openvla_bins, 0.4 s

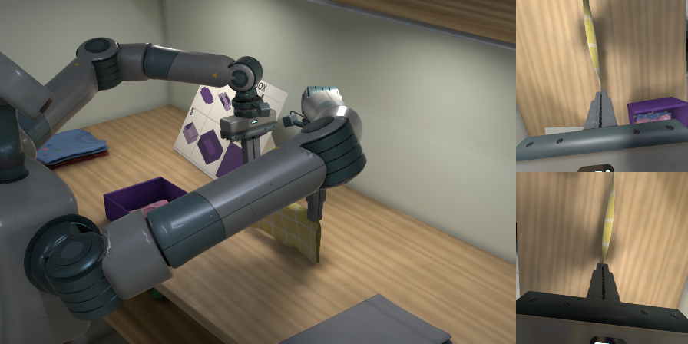R 122 91 1807, -2 88 47, 81 -26 53, 2. L -10 23 1970, 8 94 34, -81 26 -52, 2. Base. Camera 1754, -3 -91 -41

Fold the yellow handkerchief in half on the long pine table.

126 131 125 128 125 128 0 125 131 125 128 125 127 4 128 128 128
